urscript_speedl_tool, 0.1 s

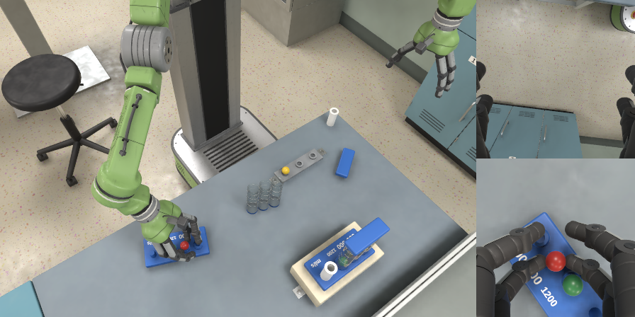R -119 819 299, 46 87 -18, -37 1 -93, 18, tips 18 -17 147, 18 17 147, -18 16 146, -18 -17 147. L 469 660 704, 0 100 -4, -64 3 76, 126, tips 18 74 147, 18 -74 147, -18 -74 147, -18 74 147. Camera 867, 0 83 56, 100 0 0

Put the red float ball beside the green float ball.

speedl(in_tool([0.000, 0.000, 0.000, 0.00, 0.00, 0.00]), a=5) # right
rq_move(199) # right
set_thumb([0.000, 0.000, 0.000]) # right
set_index([0.000, 0.000, 0.000]) # right
set_middle([0.000, 0.013, 0.003]) # right
set_ring([0.000, -0.011, 0.003]) # right
speedl(in_tool([0.000, 0.000, 0.000, 0.00, 0.00, 0.00]), a=5) # left
rq_move(0) # left
set_thumb([0.000, 0.000, 0.000]) # left
set_index([0.000, 0.000, 0.000]) # left
set_middle([0.000, 0.000, 0.000]) # left
set_ring([0.000, 0.000, 0.000]) # left
